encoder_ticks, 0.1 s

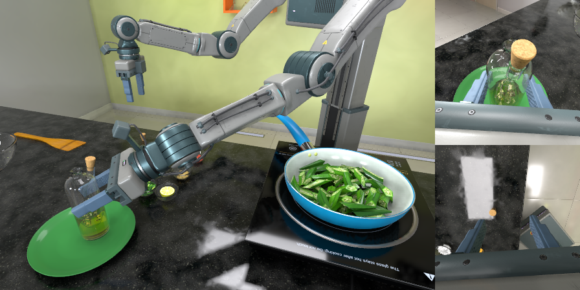R joints 52 -11 54 -7 -106 44, 753 -121 150, 0 -1 -100, -61 -79 0, 67. L joints 51 9 29 53 -22 -53, 934 324 98, 89 -16 -42, -17 -99 0, 53. Torso joints 916. Camera 861 798 431, -36 -80 -48, -91 41 -2
2634,1926,2665,1965,845,2550,67,2624,2151,2374,2655,1795,1446,53,916

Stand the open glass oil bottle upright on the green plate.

2634,1926,2667,1965,844,2550,67,2629,2150,2351,2690,1806,1408,43,916
